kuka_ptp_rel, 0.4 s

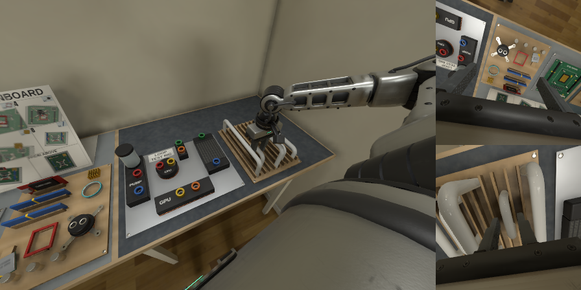R joints 108 83 -128 119 -98 72 -136, 333 -373 53, 0 0 -100, 14 99 0, 32. L joints 118 56 -95 109 -69 102 -125, 389 238 294, 0 0 -100, 0 100 0, 110. Torso joints 427. Base. Head -33 47. Camera 107 -43 471, 57 -37 -73, -54 -84 0

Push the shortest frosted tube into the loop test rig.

R: PTP_REL {A1 -0.38, A2 -0.18, A3 -0.15, A4 -0.13, A5 -0.21, A6 -0.48, A7 0.11}
